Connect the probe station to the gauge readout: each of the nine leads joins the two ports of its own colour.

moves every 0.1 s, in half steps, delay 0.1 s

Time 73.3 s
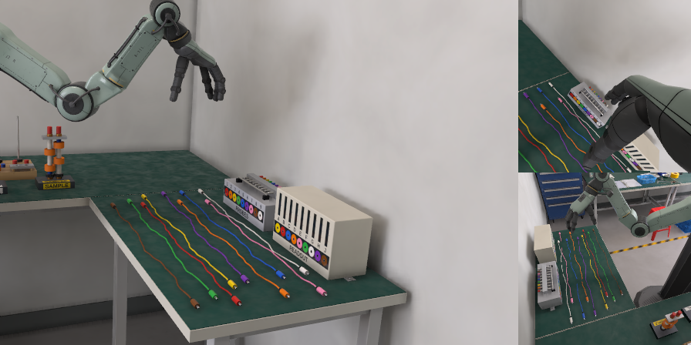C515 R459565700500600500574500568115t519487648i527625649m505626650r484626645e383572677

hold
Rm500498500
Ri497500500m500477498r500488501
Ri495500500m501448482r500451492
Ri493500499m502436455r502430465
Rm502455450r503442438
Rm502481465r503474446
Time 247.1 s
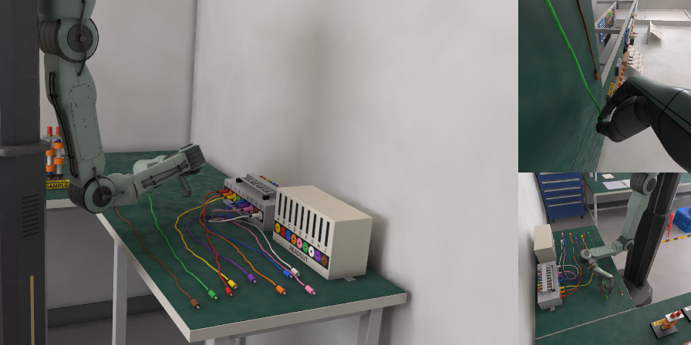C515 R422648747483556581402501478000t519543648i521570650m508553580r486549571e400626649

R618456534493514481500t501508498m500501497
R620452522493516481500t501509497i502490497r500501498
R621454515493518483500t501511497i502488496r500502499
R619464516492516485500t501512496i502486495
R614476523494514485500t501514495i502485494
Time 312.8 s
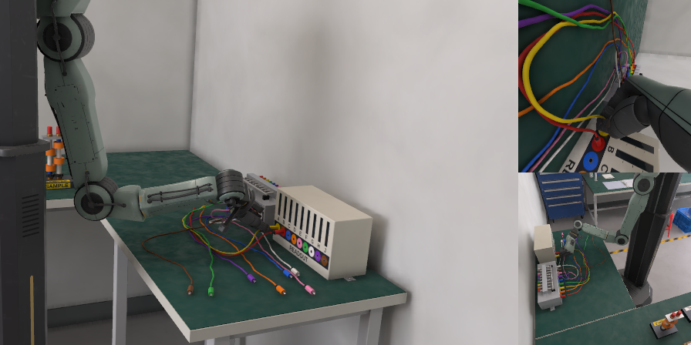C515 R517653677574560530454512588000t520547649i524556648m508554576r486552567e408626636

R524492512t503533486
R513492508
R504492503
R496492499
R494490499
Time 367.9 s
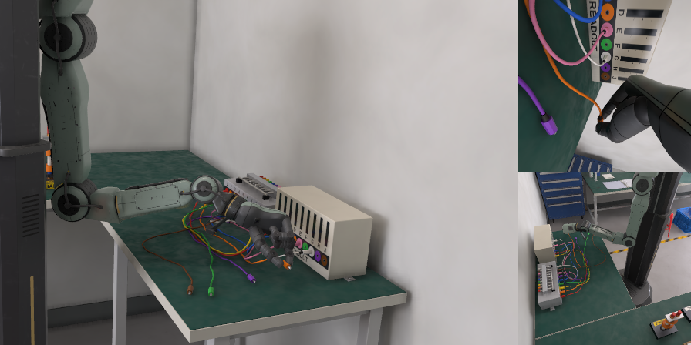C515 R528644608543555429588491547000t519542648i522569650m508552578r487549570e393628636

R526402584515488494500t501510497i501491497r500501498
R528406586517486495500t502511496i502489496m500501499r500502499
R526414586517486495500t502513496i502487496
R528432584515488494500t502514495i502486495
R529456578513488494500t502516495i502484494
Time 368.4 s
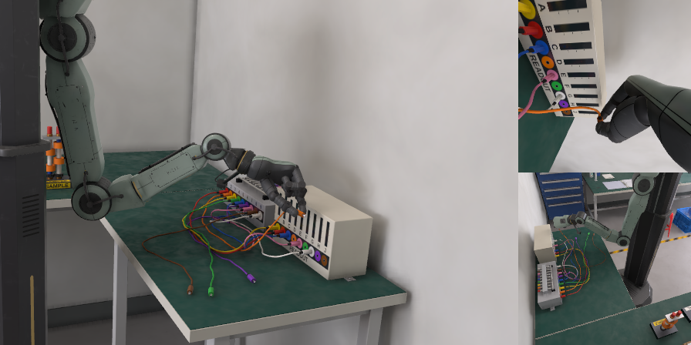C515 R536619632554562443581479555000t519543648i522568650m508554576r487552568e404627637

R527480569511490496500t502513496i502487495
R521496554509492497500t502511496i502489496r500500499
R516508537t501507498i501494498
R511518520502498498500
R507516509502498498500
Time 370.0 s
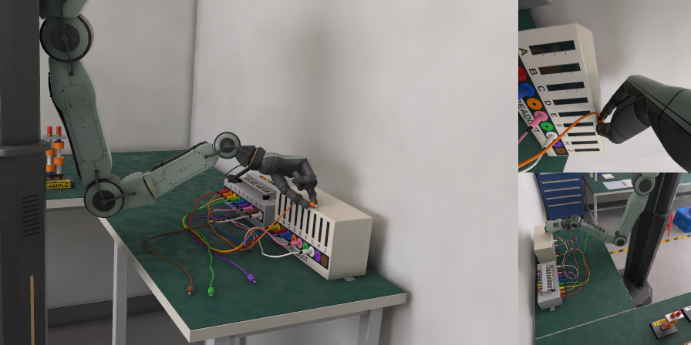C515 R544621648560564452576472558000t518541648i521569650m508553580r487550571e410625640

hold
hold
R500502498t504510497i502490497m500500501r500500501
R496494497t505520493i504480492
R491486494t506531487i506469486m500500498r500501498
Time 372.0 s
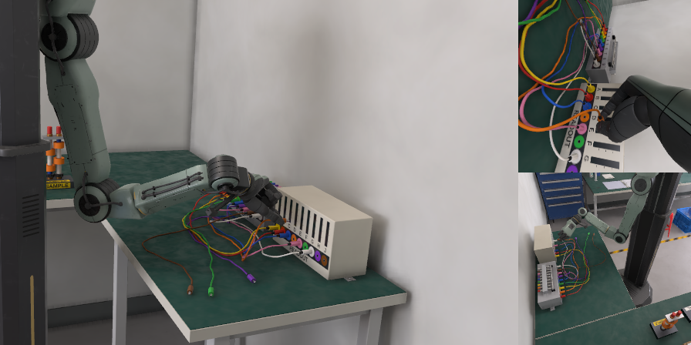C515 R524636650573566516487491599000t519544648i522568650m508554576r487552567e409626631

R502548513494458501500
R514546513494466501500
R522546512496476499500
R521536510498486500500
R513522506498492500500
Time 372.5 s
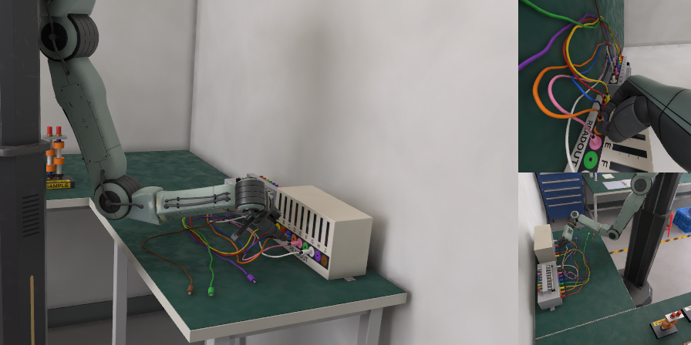C515 R527650655566566535456496590000t519544648i522568650m508554576r487552567e422622628

R508508503
Rt505523491i504476490
R500500500t504516495i503483494m500501499r500501499
Rt504513496i503486495
Ri502486495
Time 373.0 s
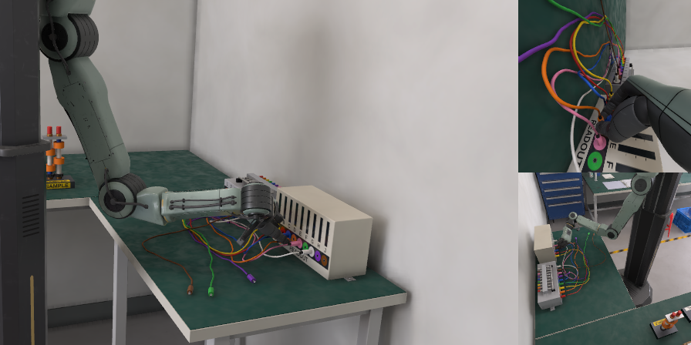C515 R528652655565567536454496589000t520543648i522569651m508554575r487552567e425621627

R502498502500504500500t503515495r500499500
R503498505500508500500
R503500505500508500500
R503500505
R504500503500502502500
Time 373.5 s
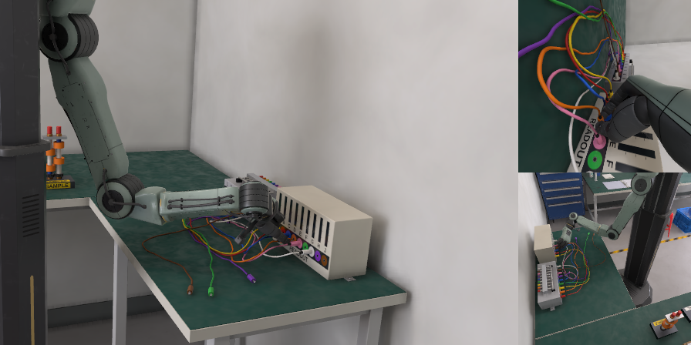C515 R529652656567567533458496591000t520543648i521569651m508555575r487552567e424621628

R506500503
R506500503
R506500503
R508500503
R508498503t501516495i503483494m500499501r500500501
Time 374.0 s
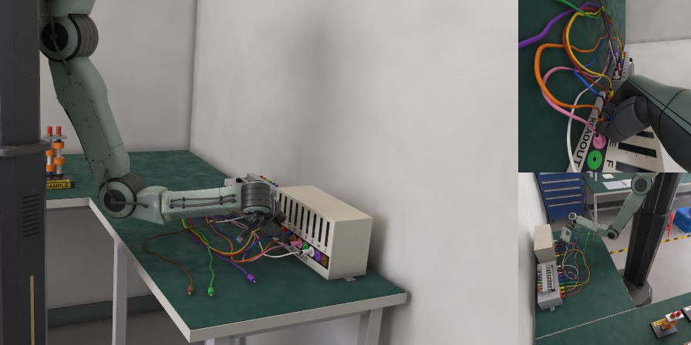C515 R530652657566567533459496591000t521543648i521569651m508555575r487552567e425621628

R508498503t501519493i504480492
R508500503t501523491i504477490
Rt502526489i504474488
Rt502529488i505471487
R508500501t503531486i506468485
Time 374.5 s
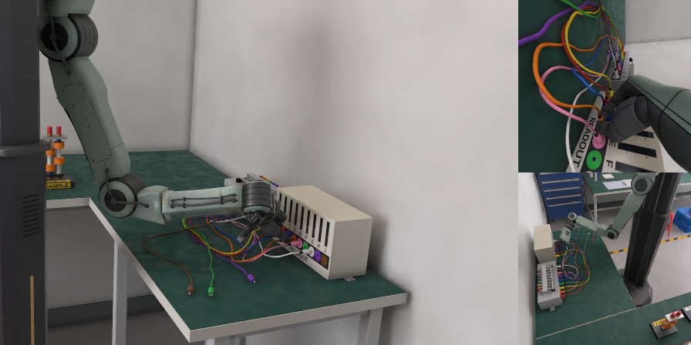C515 R531651657566567533459496591000t521544648i523569650m508554576r487552568e425621628

R510500504
R515500505500500500500i505468484
R518500503
R518500503
R522500504
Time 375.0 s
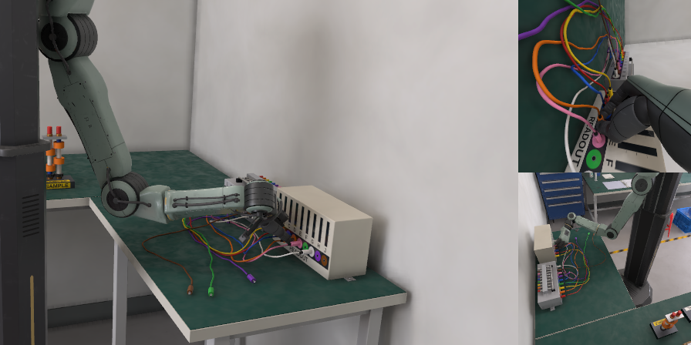C515 R531651657565568533458496591000t520545647i522569650m508554576r487552568e427620628

R524500504
R522500504
R526500504
R530500505
R532500505
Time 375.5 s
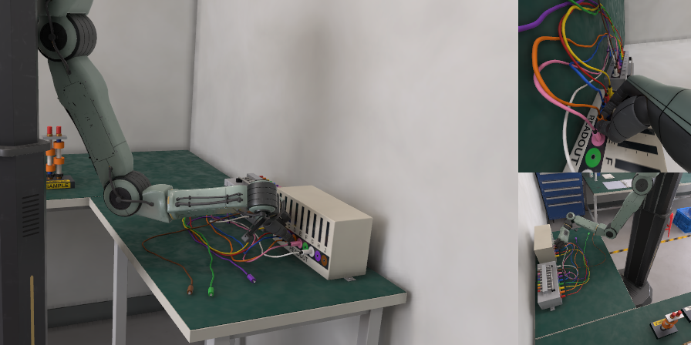C515 R533651658565568533458495591000t521545647i522569650m508554576r487552568e429619628

hold
hold
R521502506
R513502504
R510502504
R504502503
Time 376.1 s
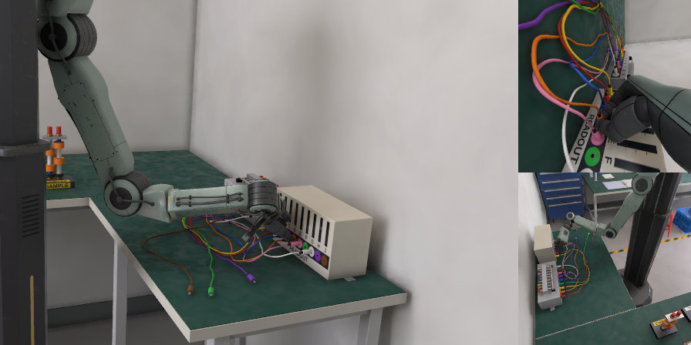C515 R533651658565568533458496591000t522545647i522570650m508554576r487552568e428619628

R498504502
R494504501
R494502501
R494502501
hold
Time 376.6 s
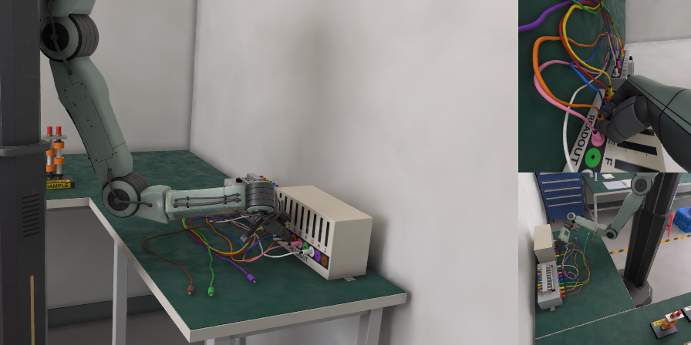C515 R533651658566567533459496591000t521545647i521570650m508554576r487552568e427620628

hold
Rt502521492i504476490
R494498499t500506498i501493498
R490494498t500499500i500501500
R485486495
R472472485i500501500
R463462478500506500500t501500500i500502500
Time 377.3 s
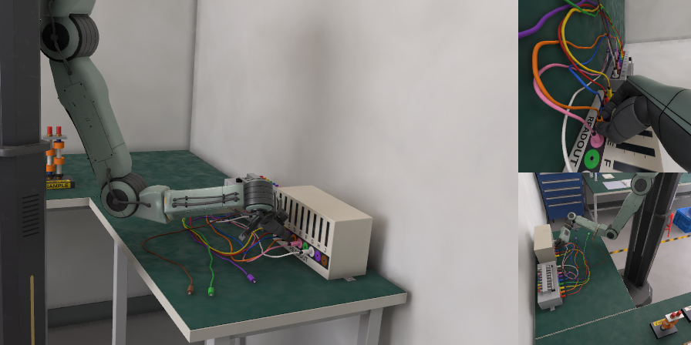C515 R531650657566568533459496591000t520543648i521570650m508554576r487552568e425621628

R461470469500522498500t500495501i499505500m500500502r500498505
R464480461501538496500i499504500m500499509r500497508
R469490456503552494500t499496501m500499506r500497508
R473498455501558492500m500497506r500499506
R477502457499560492500m500498505r500500504
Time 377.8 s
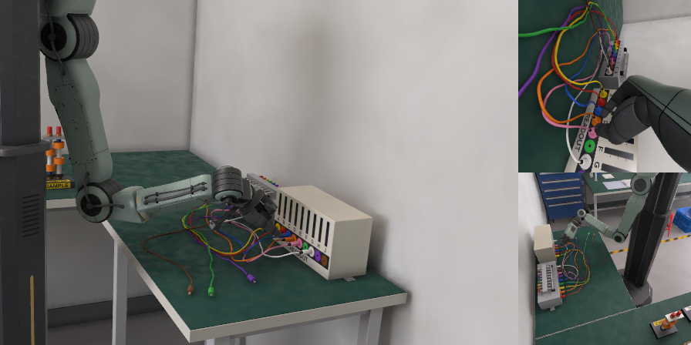C515 R522643647574566514484496599006t520539648i521575651m508553582r487549575e408626630

R479502458499560492500t500499500
R481502458497560491500r500500502
R481502456497560493500m499501502
R484500463497552493500
R487500467497544493500
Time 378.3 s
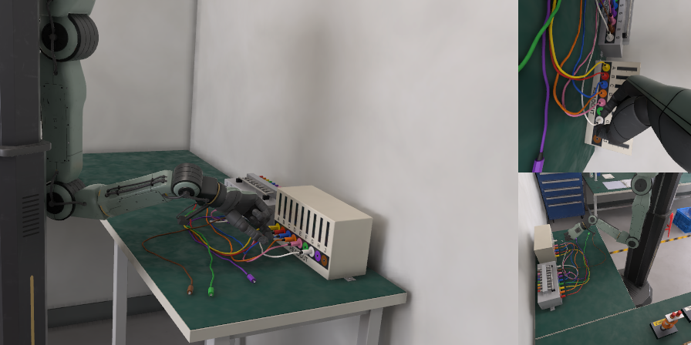C515 R516643633573561471540496592006t520537649i521575651m508551588r487548580e383628637

R489502470495542493500m500501501
R491502472495540495500m500501501
R492500474497536495500
R492500474496536497500
R492504474496536497500
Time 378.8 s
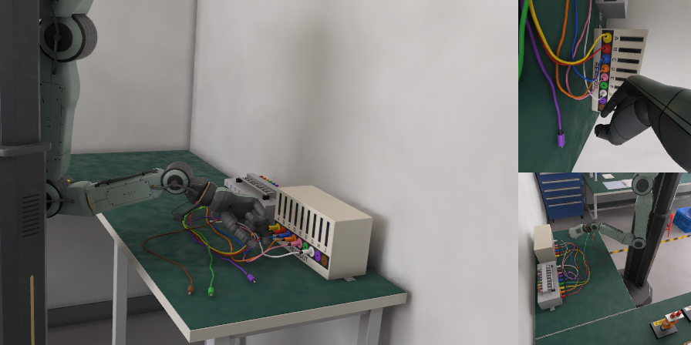C515 R512643623559557443571495570007t520537649i521575651m508552589r487548580e375627637

R492506474494536497500
R494512475494534497500
R495530479496530497500
R497544483496522499500
R498542489498512500500
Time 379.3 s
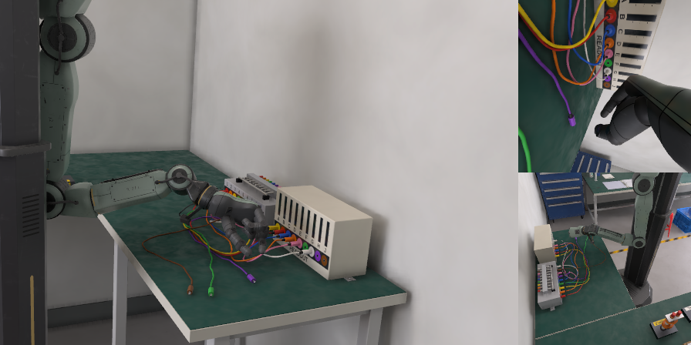C515 R509647616539554425590495544007t520537649i521575651m508552589r487548580e376627635

R498530498
R498514502500502500500
R500504500
hold
hold
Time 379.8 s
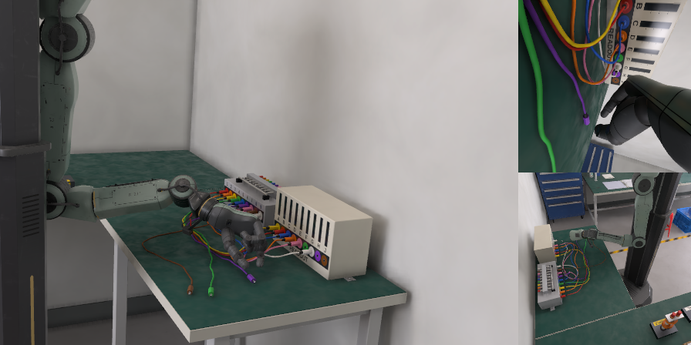C515 R508653614535553422592495538007t520537649i521575651m508552589r487548580e376627635

R498516500500498500500
R496530497500496500500
R496532497
R498526500500498500500
R500522502
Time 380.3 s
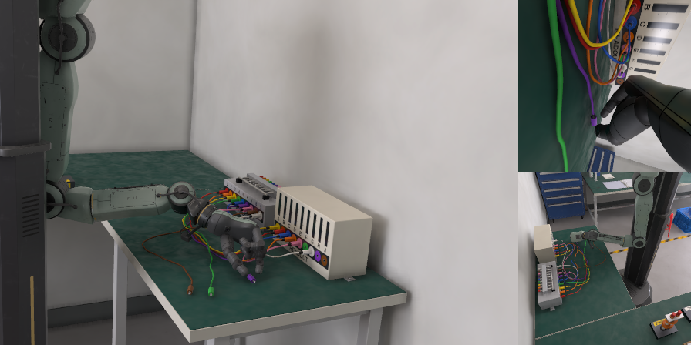C515 R508658614536553423592495539007t520537649i521575651m508552589r487548580e375627635

R500516500
hold
hold
R500502500t501501500i500497499
Rt501504500i501493500
Ri501494500
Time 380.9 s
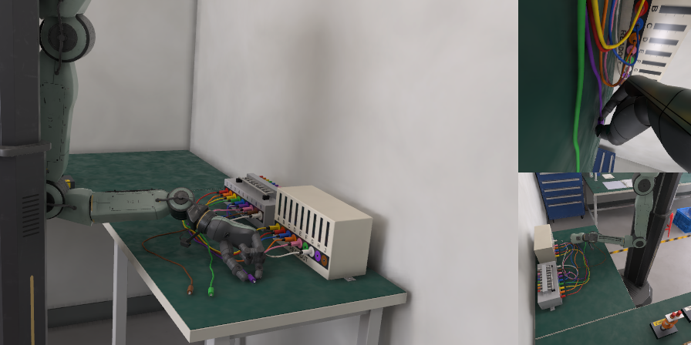C515 R508661614536553423592495540007t518538648i521575650m508552589r487548580e375627635

Rt501505500i501494500
Rt501504500
Rt501503499i501493498r500500499
Rt501508497i502487495m500500497r500500497
Rt502514495i503482493m500500496r500500496
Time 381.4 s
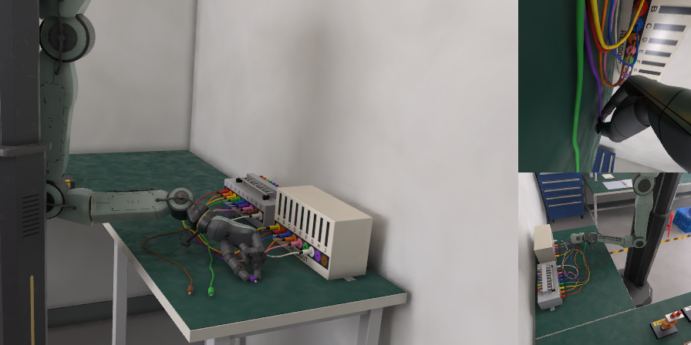C515 R508661614537553423591495540000t519542648i521570651m508552589r487548579e375627635

R498500500t502515495i503483494r500500496
R498484500m500500496r500500497
R500464502m500500496r500500497
R507448509502498498500t501510497i502489496m500500496r500500497
R515438521502496498500t501506499i501493498m500500496r500501497
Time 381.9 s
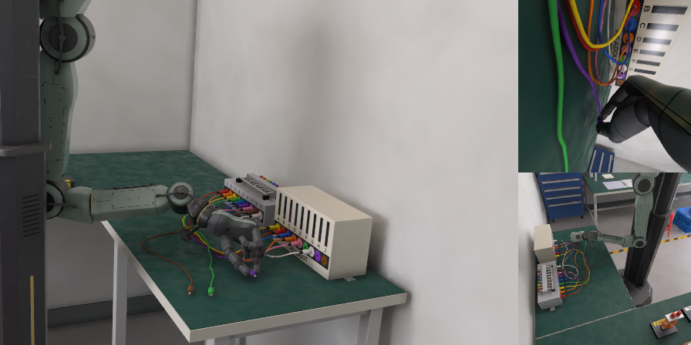C515 R508656614536553423591495540000t519543648i522568650m508552583r487548574e375627635

R524428537503494494500m500500496r500501497
R536422553505490493500t501506498m500500496r500501497
R542418562510488491500t501507498r500501497
R544412564510488491500t501508498m500501498r500501498
R543412566510488491500t501509497i501491497r500502498
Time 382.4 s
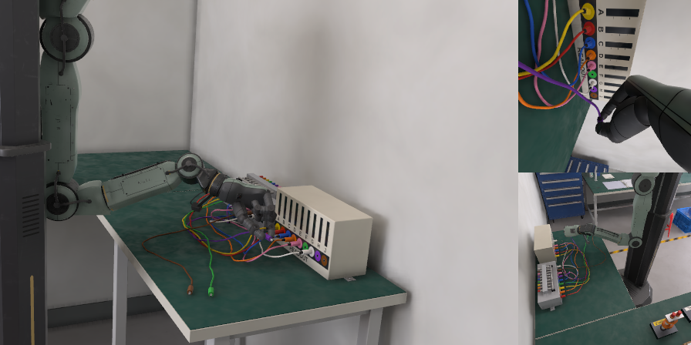C515 R517635628546555430587487547000t519542648i522568650m508553577r487550569e383628635

R545416569510486491500t501507498i501493498m500501499
R547430567510486491500
R548446565509488493500
R546470561507490493500i501492498
R542488554505492495500i501493498
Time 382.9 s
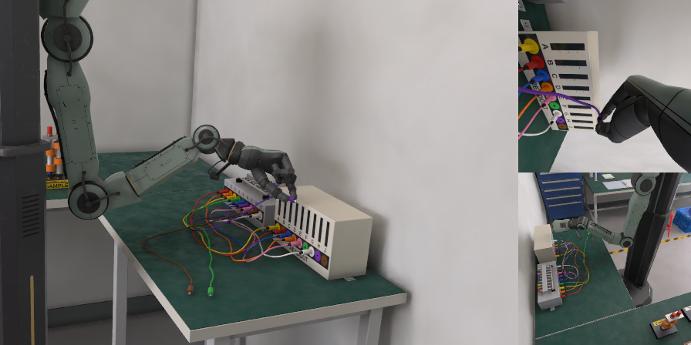C515 R531616647557556441580477555000t519542648i522569650m508554576r487552567e400627639

R533500542505494497500t501508498i501491497
R525506531505494497500t501507498i501493497
R515514519
R507518509i501494498
R504512503
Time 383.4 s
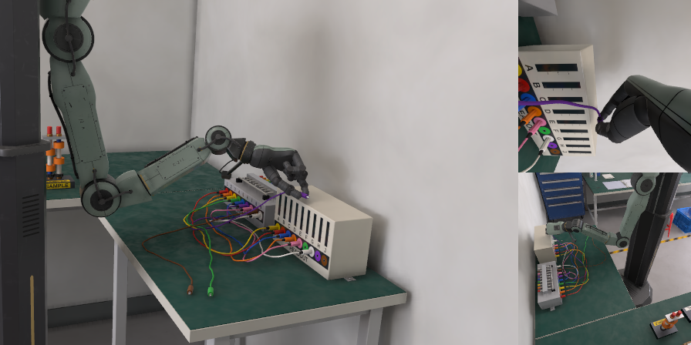C515 R538618656561557445577473558000t519542648i522568650m508554576r487552567e407626642

hold
R500500500
hold
R500502500t501505498
R500506502t501504499i501495499m500500501r500499502
R502512502t501503499i501496499m500499503r500499503
R504514503i500497499m500499504r500499504
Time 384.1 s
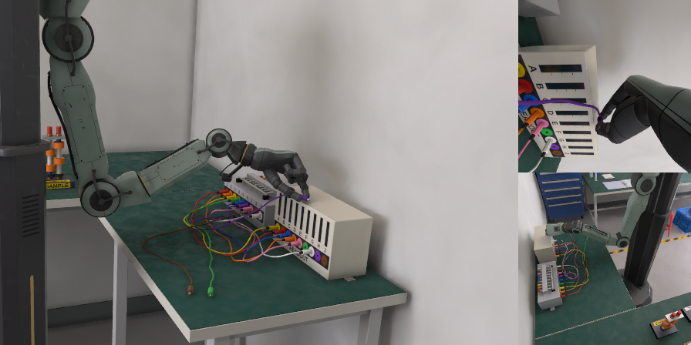C515 R539619656562557445577473558001t519541648i522569650m508554576r487552568e406626642

R504514503r500499503
R502512502m500500503r500499502
R502514502
hold
hold
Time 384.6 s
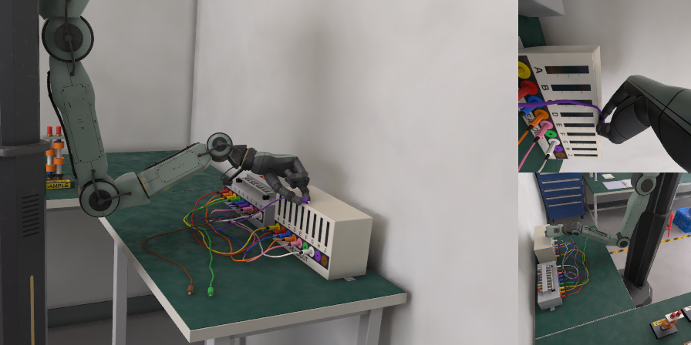C515 R539622657562556445577473558001t518541648i521569650m508553581r487550572e406626642

R500502498t502506499i501493498m500500501r500500501
R496494497t504515496i503484495
R493486495t505526490i505473489m500500499r500500499
R488480490500498500500t503524491i504476490m500500496r500501497
R477484478500490500500t502516494i502484494
